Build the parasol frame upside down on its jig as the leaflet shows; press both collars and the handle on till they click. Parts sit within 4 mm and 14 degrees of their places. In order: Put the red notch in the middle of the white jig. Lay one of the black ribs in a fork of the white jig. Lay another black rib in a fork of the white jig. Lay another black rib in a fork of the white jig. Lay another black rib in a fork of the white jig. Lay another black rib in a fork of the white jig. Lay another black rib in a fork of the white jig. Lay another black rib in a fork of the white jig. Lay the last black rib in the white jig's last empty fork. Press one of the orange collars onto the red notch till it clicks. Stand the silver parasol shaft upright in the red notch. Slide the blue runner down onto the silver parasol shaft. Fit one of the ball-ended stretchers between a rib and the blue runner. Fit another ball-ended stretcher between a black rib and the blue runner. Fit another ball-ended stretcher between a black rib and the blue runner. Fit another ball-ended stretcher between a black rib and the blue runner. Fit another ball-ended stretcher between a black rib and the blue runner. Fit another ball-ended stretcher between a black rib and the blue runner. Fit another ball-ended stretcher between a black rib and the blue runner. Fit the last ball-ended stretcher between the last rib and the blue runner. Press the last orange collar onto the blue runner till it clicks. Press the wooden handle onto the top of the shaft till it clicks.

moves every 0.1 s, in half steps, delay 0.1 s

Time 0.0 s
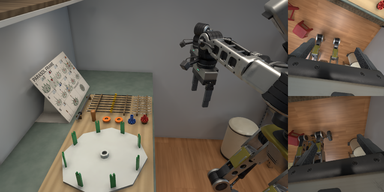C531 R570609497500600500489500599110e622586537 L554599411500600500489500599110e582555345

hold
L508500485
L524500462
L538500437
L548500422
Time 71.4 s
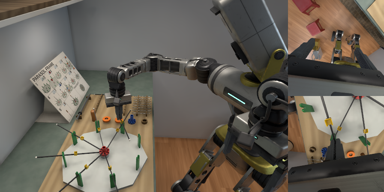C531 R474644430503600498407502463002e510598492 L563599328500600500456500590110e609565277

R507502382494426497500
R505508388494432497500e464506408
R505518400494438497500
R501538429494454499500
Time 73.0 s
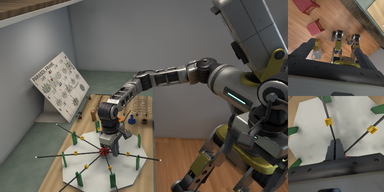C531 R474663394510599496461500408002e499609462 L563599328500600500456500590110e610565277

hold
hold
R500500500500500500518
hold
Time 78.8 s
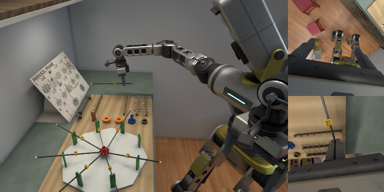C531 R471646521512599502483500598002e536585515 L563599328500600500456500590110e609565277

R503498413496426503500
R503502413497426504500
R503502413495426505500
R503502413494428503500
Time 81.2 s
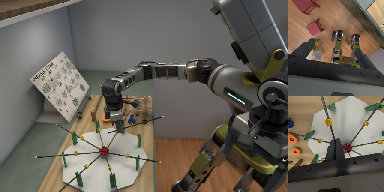C531 R476646411509600503526500403002e501602473 L563599328500600500456500590110e609565277

R496560484
R495550495498496500500
R498528500
R500510500
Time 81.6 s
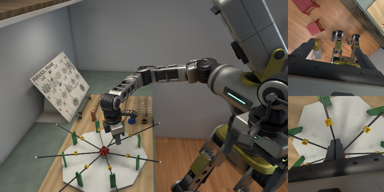C531 R475658406510599504537500407002e500606469 L562599328500600500456500590110e609565277

hold
hold
R498508500
R496518501502500500500
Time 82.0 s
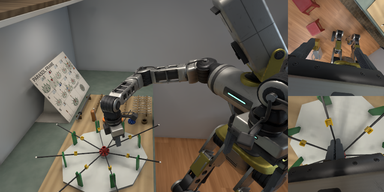C531 R475660406509599504538500407002e501607469 L563599328500600500456500590110e609565277

R496522501
R498520500
R500514500
hold
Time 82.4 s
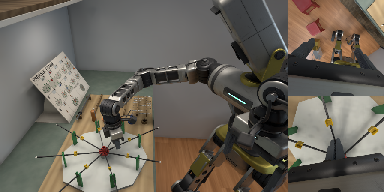C531 R474664406510599505537501407002e501608468 L563599328500600500456500590110e610565277

hold
hold
R500500500500500500518
hold
hold
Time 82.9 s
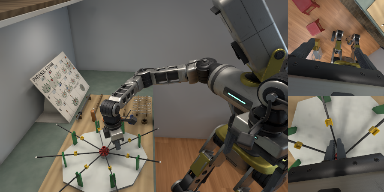C531 R474664406510599504537501407020e501608468 L563599328500600500456500590110e610565277

hold
R500484500
R500458500
R499434506500508500500
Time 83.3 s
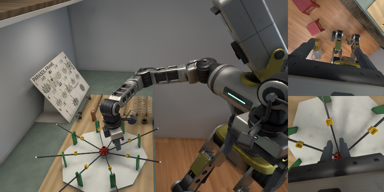C531 R474662406510599505537501407020e501608468 L562599328500600500456500590110e609565277

R500420514500526500500
R499428524500544502500
R498454533500558502500
R497478535500562502500
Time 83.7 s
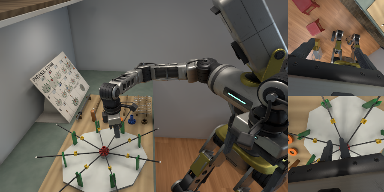C531 R474647410509600502515501401020e500603472 L563599328500600500456500590110e609565277

R496492531500554500500
R497496525500546500500
R499498522500542500500e509492525
R497498527500548502500
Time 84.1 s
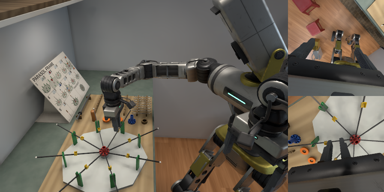C531 R473645416509600498476501403020e503602478 L563599328500600500456500590110e610565277

R496498533502558502500
R497498537502566502500
R495498539500568502500
R495498539502570502500
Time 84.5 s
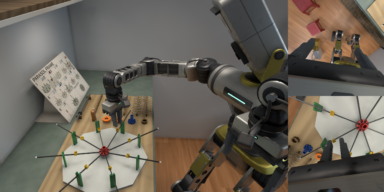C531 R473644423506600496436500423020e506600485 L563599328500600500456500590110e609565277

R497498539502570500500
R497498537502566500500
R497498535502560502500
R496498529502552502500
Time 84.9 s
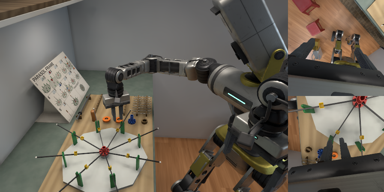C531 R472644431503600495407501463020e510599492 L563599328500600500456500590110e609565277

R497498527502544500500
R497498527502546500500
R498498531502552500500
R499498534502558500500
